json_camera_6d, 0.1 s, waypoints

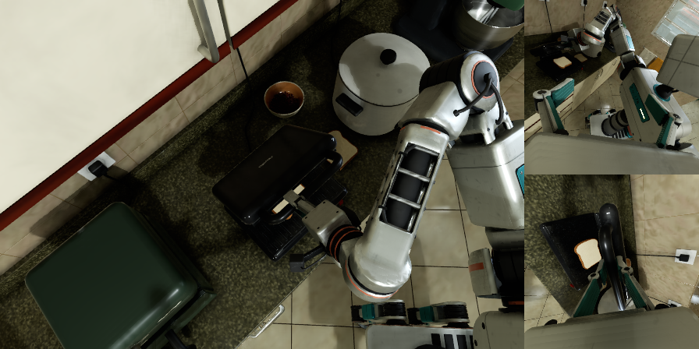R 72 61 734, -37 -29 88, -51 -73 -45, 21. L 143 421 337, 44 -60 67, 89 22 -39, 144. Camera 989, -8 -37 -93
{"right": {"position": [0.072, 0.061, 0.734], "rotation": [-0.776, 0.620, -0.115, -0.515, -0.728, -0.454], "gripper": 0.021}, "left": {"position": [0.143, 0.421, 0.337], "rotation": [-0.083, -0.772, -0.631, 0.893, 0.223, -0.391], "gripper": 0.144}}

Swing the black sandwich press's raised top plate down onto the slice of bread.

{"right": {"position": [0.105, 0.107, 0.767], "rotation": [-0.786, 0.614, -0.077, -0.528, -0.731, -0.432], "gripper": 0.015}, "left": {"position": [0.143, 0.422, 0.337], "rotation": [-0.084, -0.771, -0.631, 0.893, 0.223, -0.391], "gripper": 0.144}}
